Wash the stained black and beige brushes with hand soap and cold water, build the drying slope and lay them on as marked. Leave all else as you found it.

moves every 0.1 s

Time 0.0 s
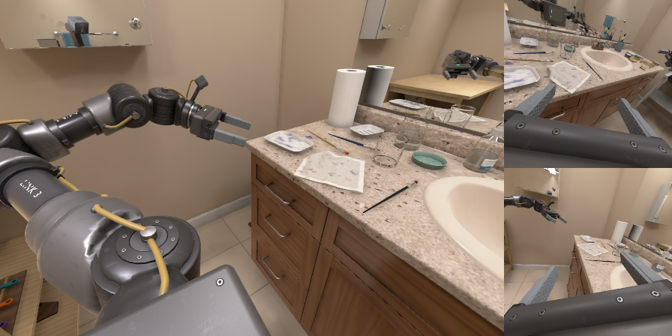C532 R582546270468507595585457532110e625581162 L494554379595529491492494400110e386547332 E560532

hold
R500499500 L500499500
R500495500e500495500 L500495500e500495500
R500490500e500490500 L500490500e500490500
R500485500e500485500 L500485499e500484500
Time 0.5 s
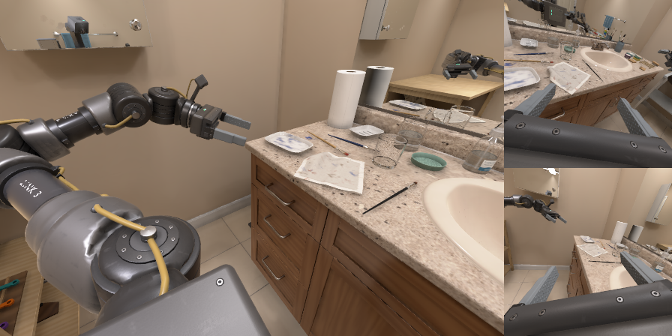C532 R582546270468507595585457532110e625581162 L493554379595529491492494401110e386547332 E560532

R500481499e500482500 L500481499e500481500
R500477499e500477500 L500477500e500478500
R500473500e501474501 L500473500e500477501
R500472500e501473501 L500473500e500476501
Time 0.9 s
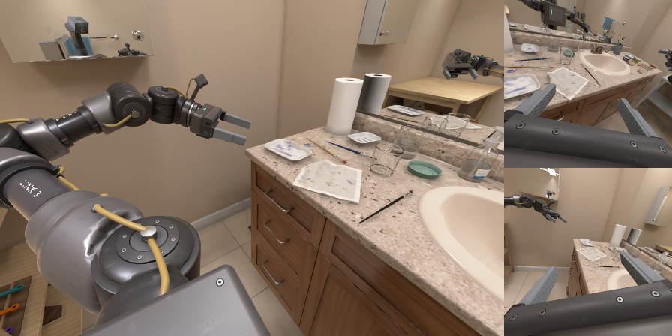C532 R582545270469507595585457532110e626580163 L494553379595529491492494401110e386547332 E560532

R500474500e501474501 L500474500e500475500
R500478500e500478500 L500478500e500477500
R500479500e500479500 L500479500e500478500
R500478500e500478500 L500478500e500479500
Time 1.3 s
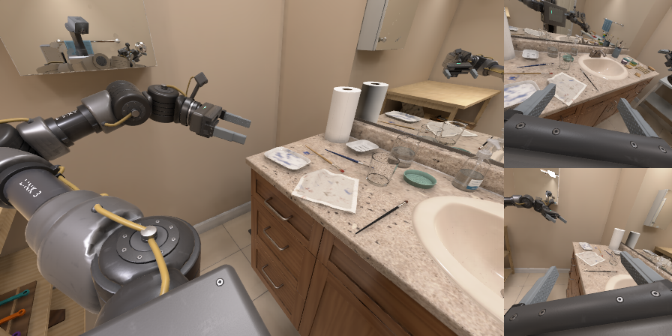C532 R582545270468507595585457532110e626580163 L494553379595529491492494401110e386546332 E560532

R500479500e500479500 L500479500e500479500
R500479500e500479499 L500479500e500479500
R500479499e500479500 L500478499e500479500
R500478499e500479500 L500478499e500479500
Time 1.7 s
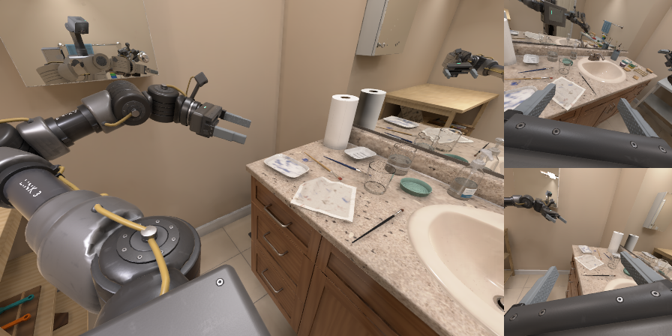C532 R582545270469507595585457532110e626580163 L494552379595529491492494401110e386546332 E560532

R500478500e500478500 L500478500e500478500
R500479500e500478500 L500479500e500478500
R500479500e500479500 L500479500e500479500
R500481500e500481500 L500480500e500480500
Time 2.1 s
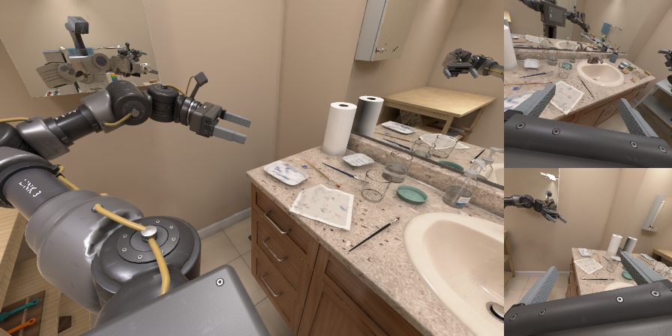C532 R582544270469507595585457532110e626580163 L494552379595529491492494401110e386546332 E560532

R500481500e500481500 L500481500e500481500
R500481500e500482500 L500482500e500481500
R500480500e500480500 L500480500e500480500
R500480500e500480500 L500479500e500480500
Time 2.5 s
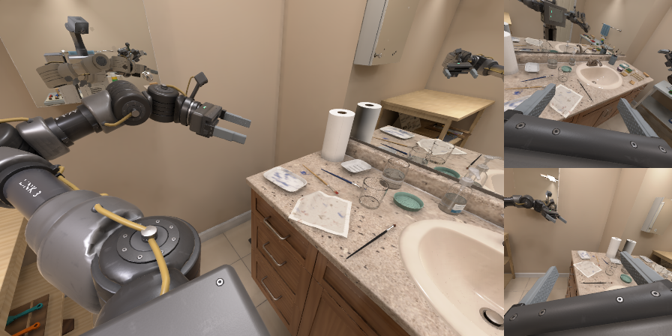C532 R582545270468507595585457532110e626580163 L494553379595529491492494401110e386546332 E560532

R500480499e500480500 L500480500e500481500
R500480499e500481500 L500481499e500481500
R500481500e500481500 L500481500e500480500
R500482500e500481500 L500481500e500481500
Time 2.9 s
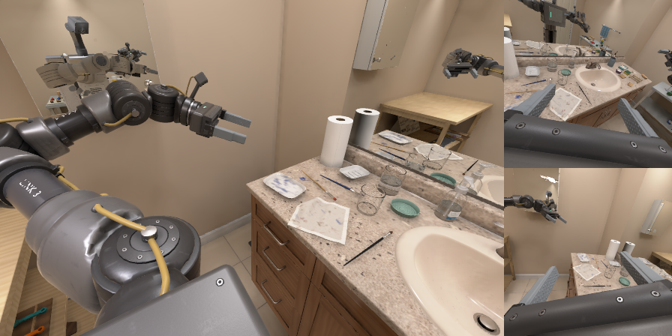C532 R582544270469507595585457532110e626579163 L494553379595529491492494401110e386545332 E560532

R500482500e500482500 L500481500e500482500
R500482500e500482500 L500482500e500482500
R500484500e499484499 L500484500e500483500
R500488500e498487498 L500488500e499484500
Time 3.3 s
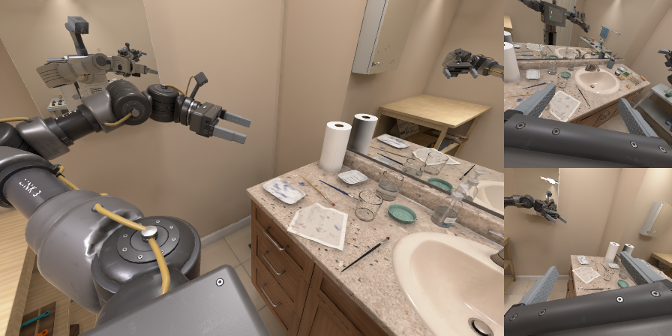C532 R582545270468507595585457532110e626580163 L493553379595529491492494400110e386546332 E560532

R500493500 L500493499e499489499
hold
hold
hold
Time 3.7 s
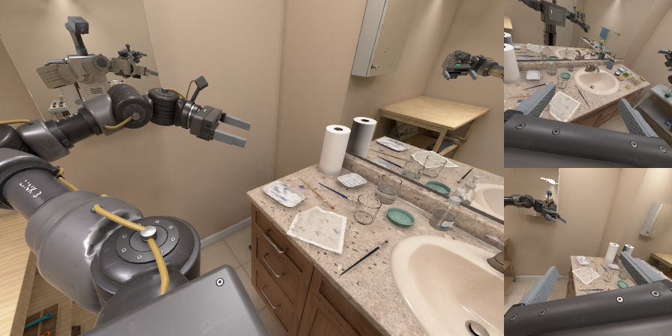C532 R582547270469507595585457532110e625581162 L493554379595529491492494400110e386547332 E560532

hold
L500499500
E499500
E486503
E460508
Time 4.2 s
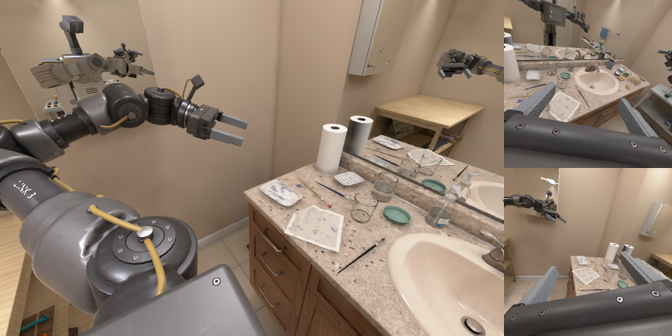C532 R582546272467507594584457533110e626581164 L491554379595529492493494400110e384547331 E559532

E427514
E395520
E371524
E357527
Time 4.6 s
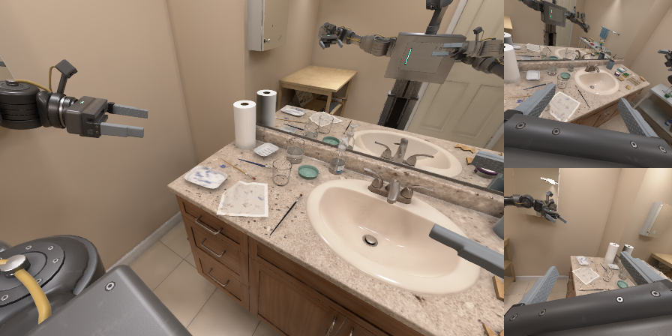C536 R559545301434507575566457562110e641580218 L435553367591529529532494405110e354545281 E537537

E356528
E368525
E392521
E426514
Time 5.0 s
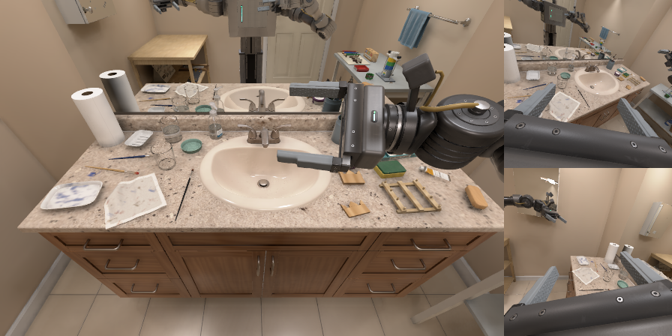C543 R504542325403507521516457589110e619577307 L365550304557529577582494442110e351543188 E501543

hold
hold
hold
hold
hold
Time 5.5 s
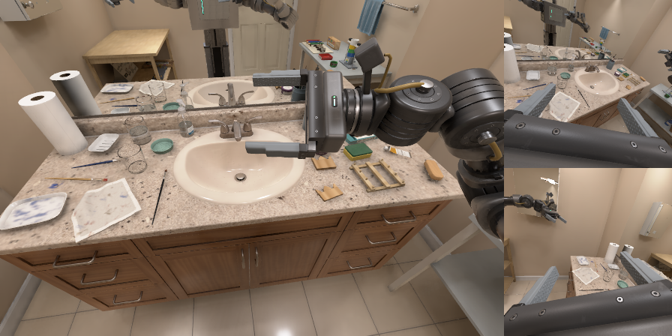C544 R496542325401507512508457590110e612577318 L359550292549529582587494450110e356542174 E495544

hold
hold
L505507507499498500460
L511516515497497501460
L518526525496495502460
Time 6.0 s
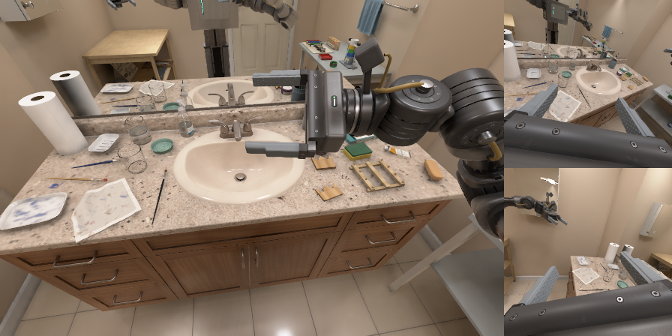C544 R496542325401507512508457590110e612577318 L362554296547532583588493453094e355542176 E495544

L523534531495493502460
L525537534494492502460
L525538534494492502460
L525538535494492502471
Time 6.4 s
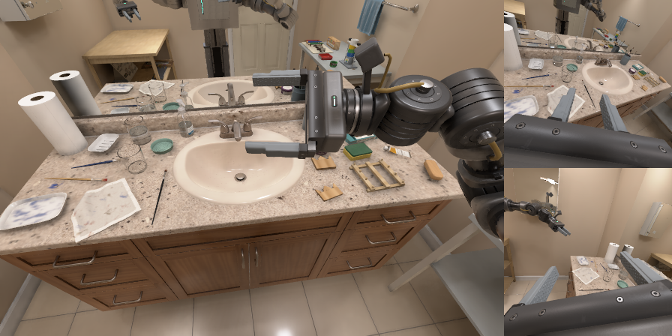C544 R496542325401507512508457590110e612577318 L372569310537539584593492463037e349543185 E495544

L525538534494492502500
L526538534494492502500
L525538534494492502500
L525537534493492503500
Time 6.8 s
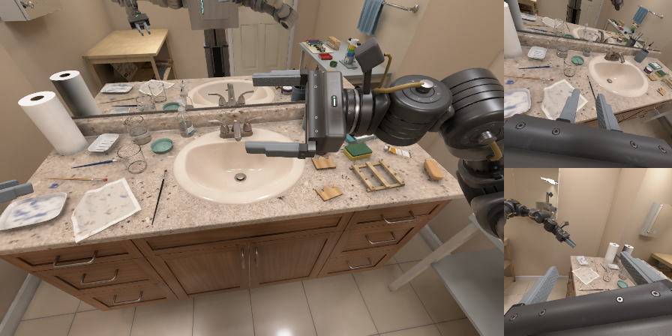C544 R496542325401507512508457590110e612577318 L382585324526548584596492474029e341546205 E495544

L525537534494492503500
L525537534494492502500
L525537533494492502500
L525536533494492502500
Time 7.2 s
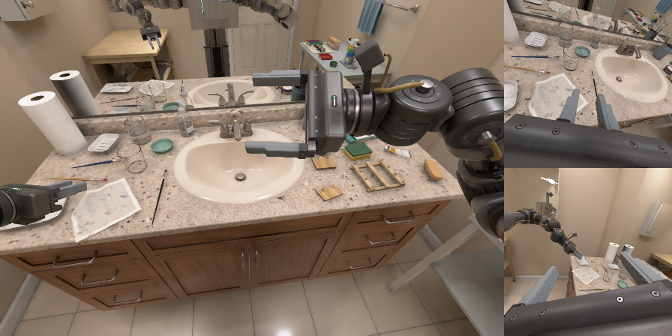C544 R496542325401507512508457590110e612577318 L393600338516555582599493486029e337555233 E495544

L525536533494492503500e511522572
L525537534494492503500e516523571
L525536534494492503500e522522569
L526538533494492502500e527521565
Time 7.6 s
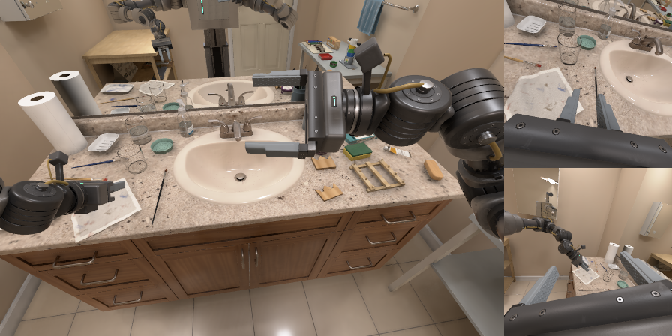C544 R496542325401507512508457590110e612577318 L403616352505563578600496497029e343564261 E495544

L525537532494493502500
L525537532494492502500
L524536531494492502500
L520529526495494502500
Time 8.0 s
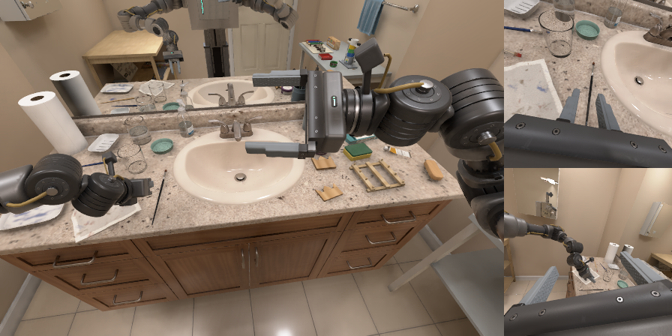C544 R496542325401507512508457590110e612577318 L413631366495569572600499508029e357572285 E495544

L514521518496496502500
L508511509498497501500
hold
L499500500
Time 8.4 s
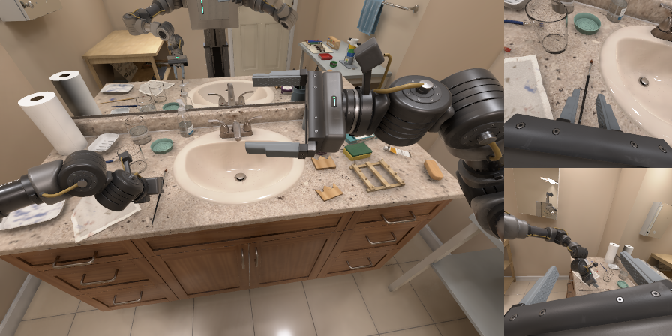C544 R496542325401507512508457590110e612577318 L416635369492571570599500511029e364575292 E495544

hold
hold
L499506503
L499512506500501500500
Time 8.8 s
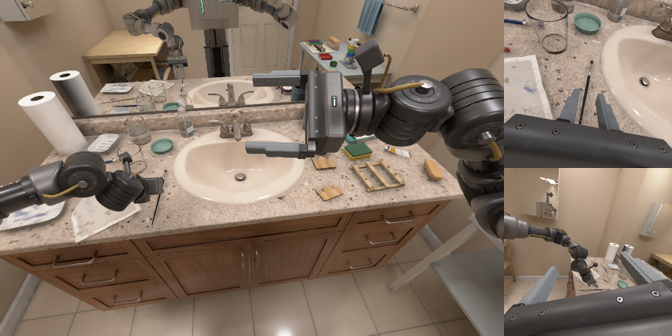C544 R496542325401507512508457590110e611577318 L415636370492571570599500511029e364576292 E495544

L499520509
L498523511
L498523510
L499520507
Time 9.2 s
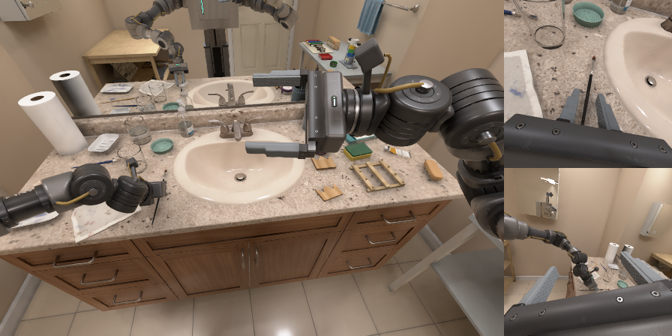C544 R496542325401507512508457590110e612577318 L415645374492571570599500511029e365580291 E495544

L500514504
L500509501
L500504500
hold
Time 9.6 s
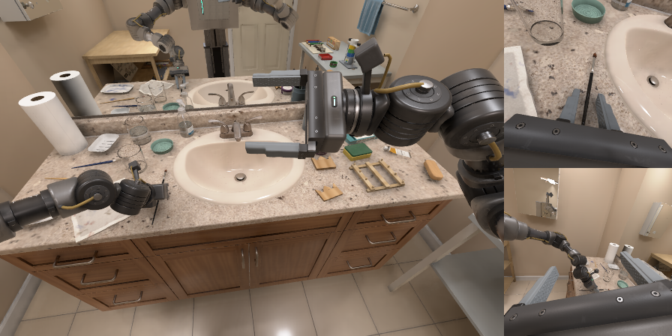C544 R496542325401507512508457590110e612577318 L415648375493570571599500511029e366583291 E495544

R500500500
hold
hold
R509506503500501500500 L500502500499500500470
R519513507499502500500 L500501500
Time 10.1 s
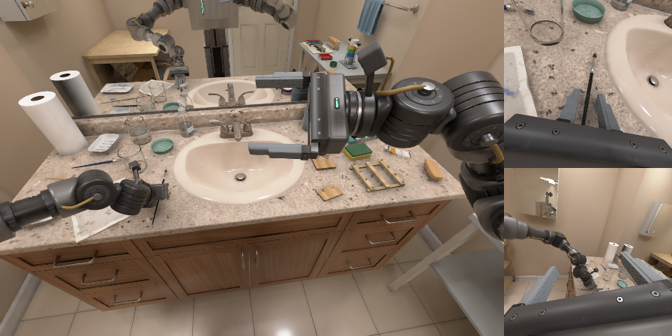C544 R498544326401507513509457590110e613578317 L415648375493570571599500511025e366583291 E495544

R532522512498503499500
R540527515496505499500
R545531518495508498500
R545532518494510498500 L500500500
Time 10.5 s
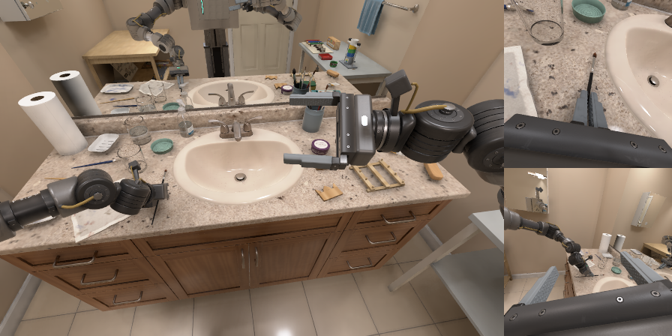C544 R514555332403510521516462591110e627583302 L415648375492571570599500511005e366583291 E495544

R543532518492513498500 L500493500
R541530518490515497500 L501485500
R539527516490516497500 L505474498500501500500
R537526515490516497500 L514467496499502500500
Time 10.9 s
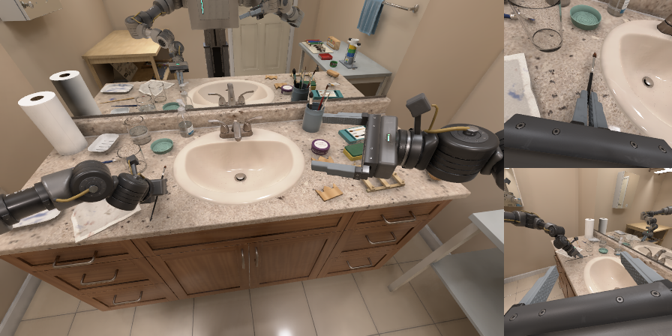C544 R529566339408517537531472591110e640583285 L416643375493571570600500510005e365580292 E495544

R533523513490516497500 L529471492498503500500e515483521
R531522513490516496500 L543477489497504500500
R529521513490516496500 L551484486496504501500
R528520513490516497500 L555485485496504501500e542484537
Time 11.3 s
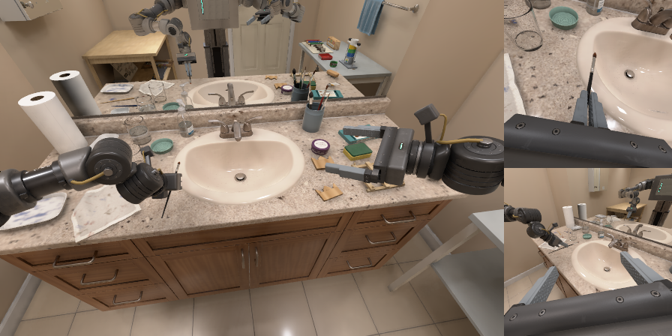C544 R543576345421529555553484584110e647577275 L433632370497573568600500504005e374574302 E495544

R527519511490516497500 L554486485496505500500e545468536
R526518509490516497500 L554485485496505500500e548457535
R524517508489517496500 L554485484496505500500e551451532
R524517508489516496500 L554485484496505501500e556451528
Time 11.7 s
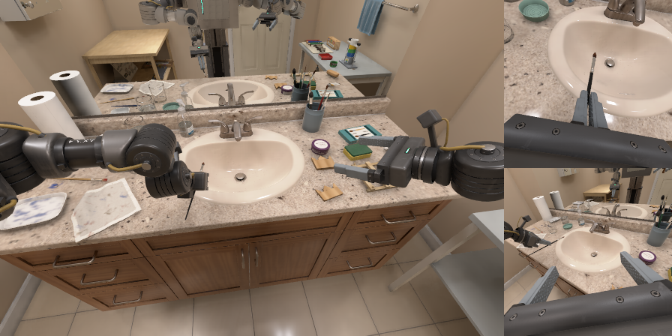C544 R553582348435539565568492573110e649573272 L453626365501576565600500498005e393559316 E495544

R523516509490516497500 L553486484496505501500e558449520
R523516508490516497500 L553485484496505500500e560449514
R522515507490516496500 L553485484496505500500e559451507
R521515506490516496500 L553485484496505500500e558456501
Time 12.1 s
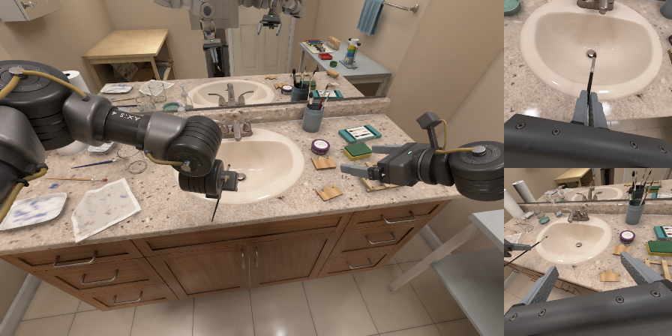C544 R563590352455553572584498554110e648571276 L477620357505580560599501490005e417539323 E495544

R520514506490516497500 L552485485497505500500e557460496
R520514506490516497500e491492524 L552485485497505500500e550471495
R521514506490516496500e490487525 L552485485496505500500e545484495
R520513505490516496500e490485524 L550486484496505500500e539491494
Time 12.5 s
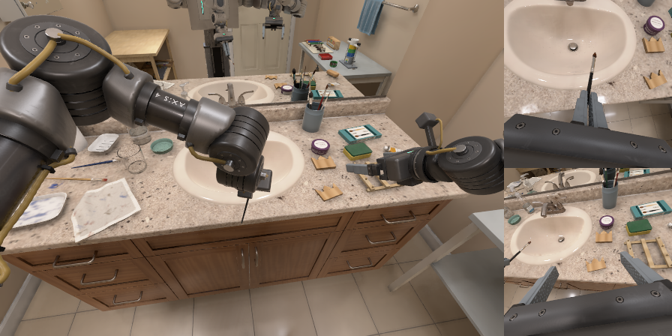C544 R572595355474565572594500534110e644568285 L499614351509583555599501483005e438527321 E495544

R515510504491513497500e492483520 L542488487497505500500
R511508502494509498500e494482512 L530492491
R506504501497505498500e499488506 L516495495499502499500
hold
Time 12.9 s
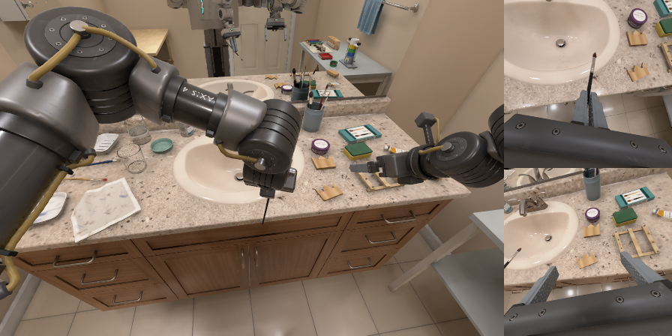C544 R576598356484570569597500523110e642562290 L510611348511584553598500479005e449525319 E495544

R499500500499501500500
hold
R500500500500500500500
B500500502
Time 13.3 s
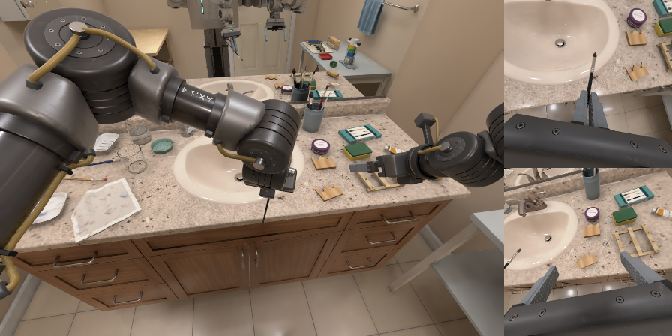C544 R576598356484571569598500522110e642561291 L510611348512584553598500479005e448525319 E495544

B500500508
L500500500 B500500517
B500500527
R497500501 L498500501 B500500536
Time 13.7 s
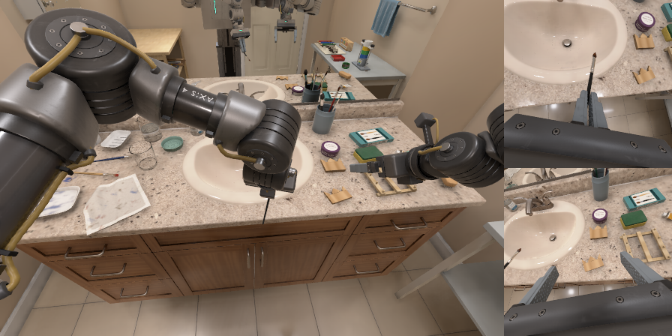C544 R576598356484571569597500522110e643562289 L510611348512584553598500479005e450525320 E495544

B500500544
L498500500500499500500 B500500552
B500500558
R499499500 B500500564
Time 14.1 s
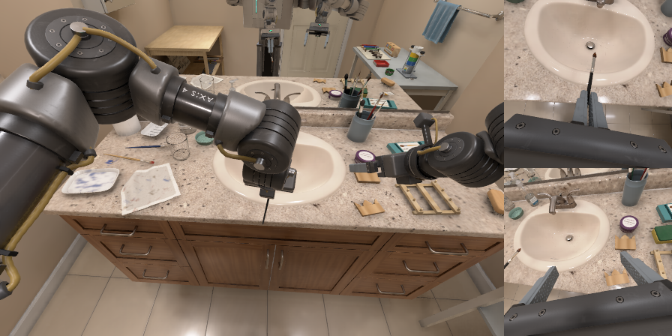C544 R575598356484571569597500522110e643562287 L509611348511584553598500480005e451525320 E495544

B500500569
B500500574
B500500577
B500500580
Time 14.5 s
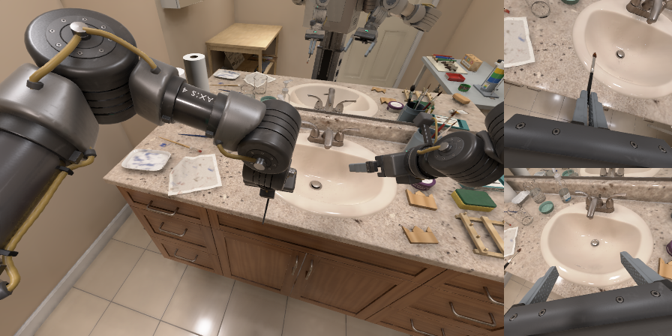C544 R575598356484571569597500522110e644562286 L509611348511584553598500480005e452525320 E495544

R499500500 L499499499 B500500581
R499500500500499500500 B500500580
B500500580
R500499499 B500500580
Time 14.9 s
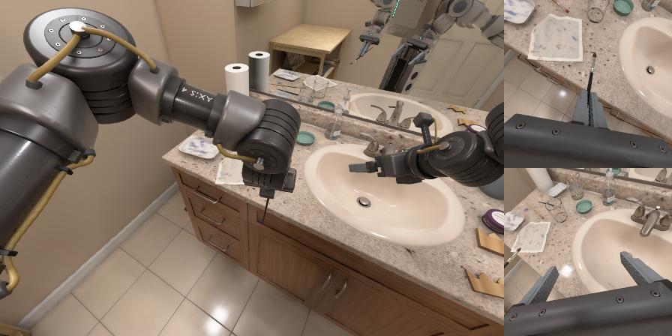C544 R575598356483571569597500523110e644562286 L509611348511584553598500480005e451525320 E495544

B500500576
B500500571
B500500566
B500500561
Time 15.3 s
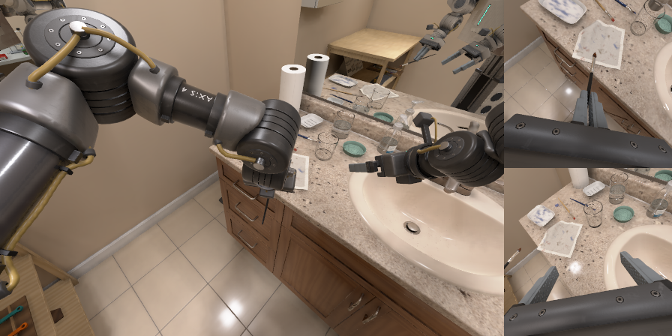C544 R575598356483571569597500523110e644562287 L509611348511584553598500480005e451525320 E495544

R501500499 B500500554
R501500499 B500500547
L501500500 B500500539
B500500532
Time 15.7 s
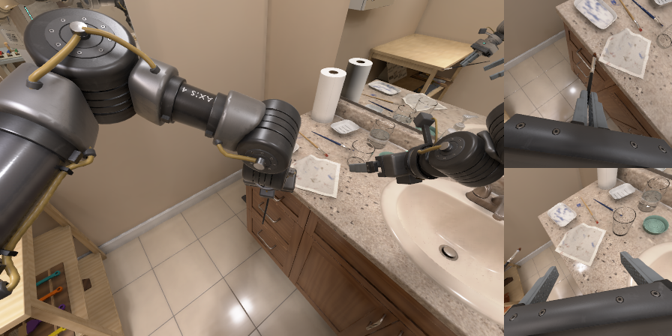C544 R575598356484571569597500523110e643562289 L510611348511584553598500480005e450525319 E495544

R501500499500501500500 L501500499 B500500522
L501500499 B500500514
R501499499
B502500495
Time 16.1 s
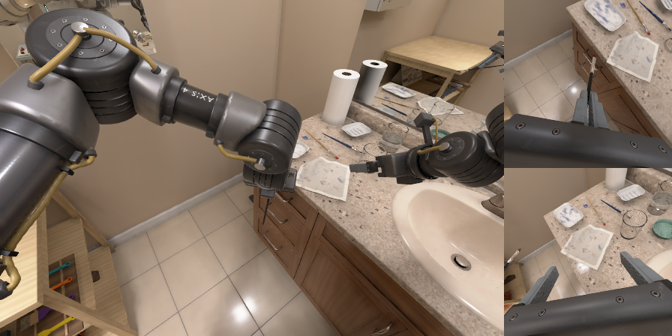C544 R576598356484571569597500522110e642562291 L510611348511584553598500480005e449525319 E495544

R501500499 B505500485
L501500500 B508500476
R501501500 L502500501500501500500 B511500467
R501500500 B514500458
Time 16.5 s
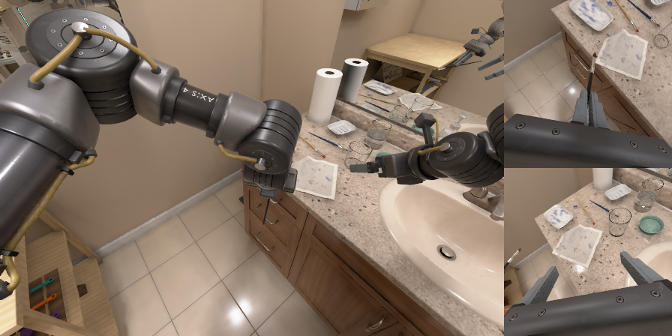C544 R576598355484571569597500522110e641562292 L510611348512584553598500479005e447525317 E495544

L501500500 B516499450
R501500500 B518499444
B521499439
R501500500 B523499433
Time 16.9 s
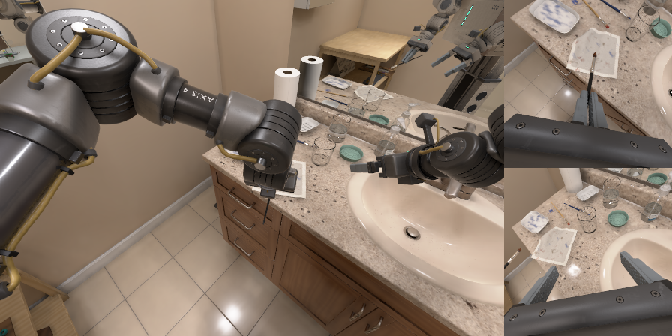C544 R576598355484571569597500522110e640561293 L510611348512584553598500479005e446525317 E495544

R501500500 B525498427
L501500500 B526498422
B526498423
B527498421
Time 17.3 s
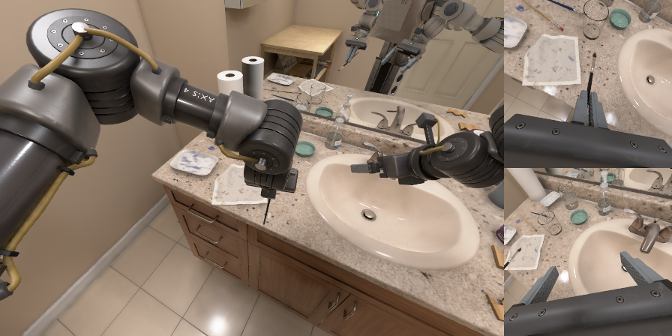C544 R576598355484571569597500522110e640561293 L510611348512584553598500479005e446525316 E495544

B527498420
B527498420
B526498423
B526498425
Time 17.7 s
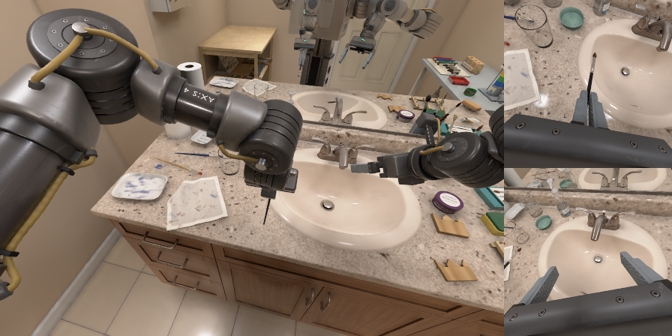C544 R576598355484571569597500522110e640561292 L510611348512584553598500479005e446525316 E495544

B525498428
B522498434
B520498440
R499499499 L499499499 B518499447
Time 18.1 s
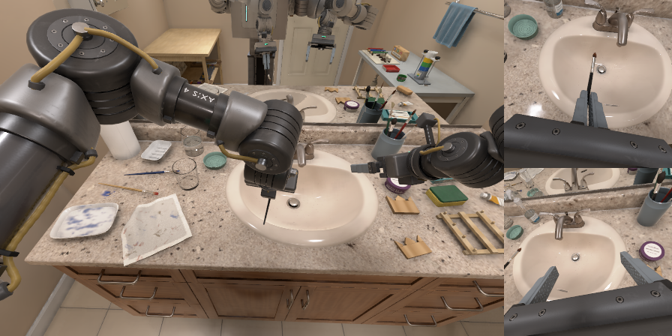C544 R576598355484571569597500522110e641561292 L510611348512584553598500479005e447525317 E495544

B516499454
B513499461
R499500500 B511499468
L499500499 B508499478
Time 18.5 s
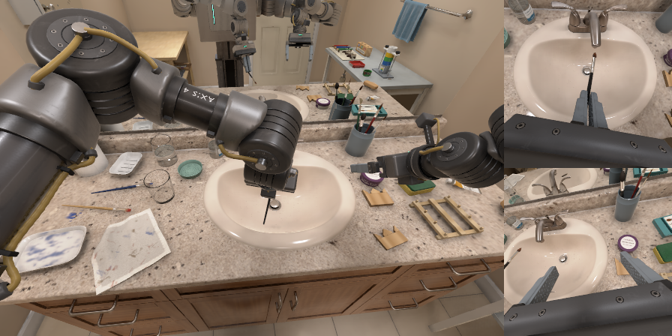C544 R576598355484571569597500522110e641561291 L510611348512584553598500479005e448525318 E495544

R498499500 B505499487
L497499500
hold
L499499499
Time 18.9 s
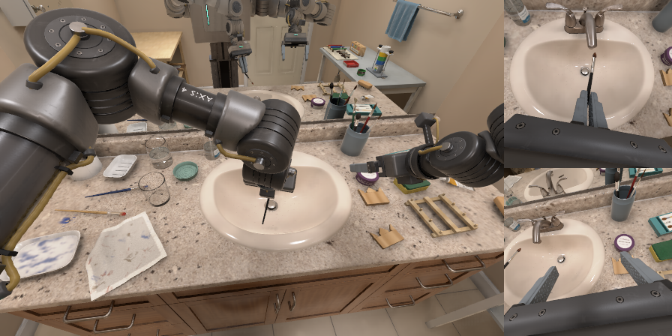C544 R576598356484571569597500522110e642562290 L510611348512584553598500479005e449525319 E495544

hold
hold
hold
R499500500
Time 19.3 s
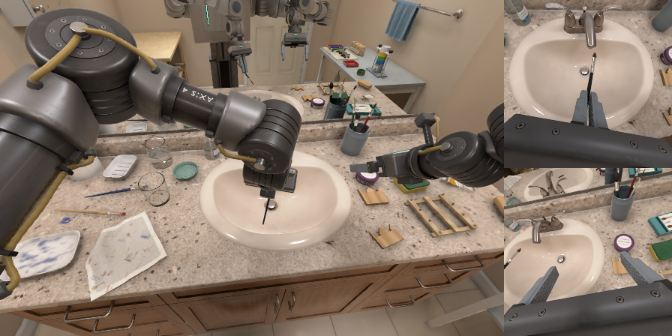C544 R576598356484571569597500522110e642562290 L510611348512584553598500479005e448525319 E495544

L499500500
hold
hold
R497502505501497498460e500499501 L499511502 B500500500
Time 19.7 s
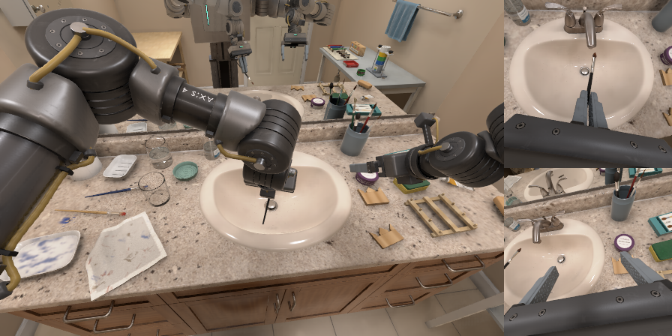C544 R576598356484571569597500523110e642562291 L510611348512584553598500479005e449525319 E495544

R493503512502493496460e499497502 L498524505
R488505520503489494460e499498504 L496540508500501500500
R485506526503485493460e496502506 L495548511
R484508528504483492468e495507507 L495545510
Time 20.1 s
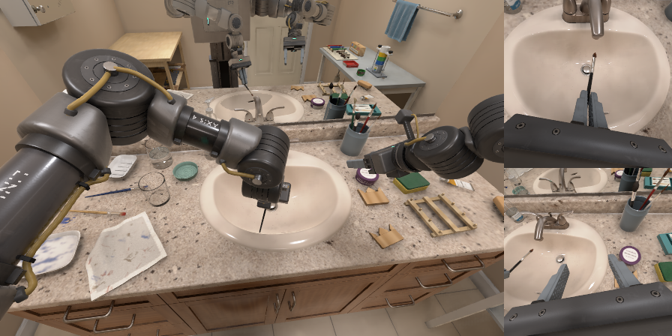C544 R571601364478570568592490539063e641561292 L508628352512584553598500478005e448536322 E495544

R485508527505483492500 L497533507
R485508526505483491500 L498518503
R484507526504484491500
R483507527504484492500
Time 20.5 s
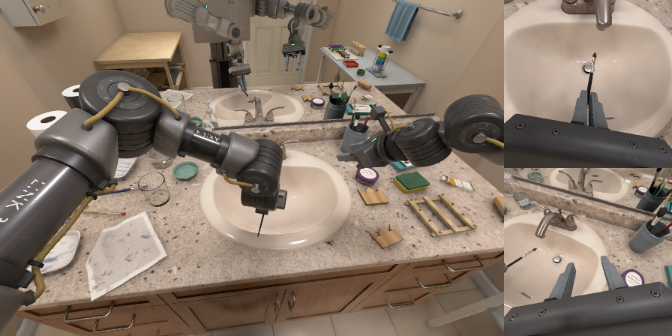C544 R564604375471569566578477558045e637565298 L508634353512584553598500478005e448543323 E495544

R483508527505483492500
R484508527505483492500
R485508527504484491500
R485507527504484491500
